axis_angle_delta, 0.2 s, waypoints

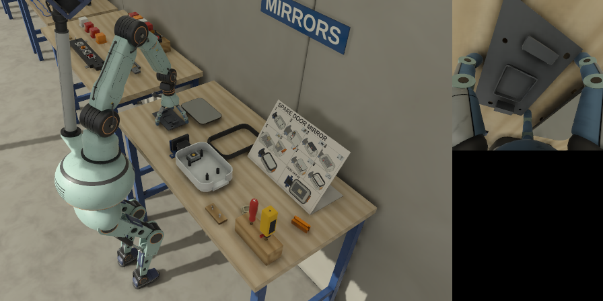R 376 123 16, 5 -1 -100, 100 -4 5, 142, tips 0 -85 144, 75 44 143, -73 42 144. Base. Camera -457 -1350 1241, 48 59 -65, 79 -61 2

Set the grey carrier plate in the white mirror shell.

position: 0.0 0.0 0.0; gripper: 13.9; thumb: 0.0 0.7 0.3; index: -0.8 -0.4 0.3; middle: 1.0 -0.5 0.2
base: 0.0 0.0 0.0
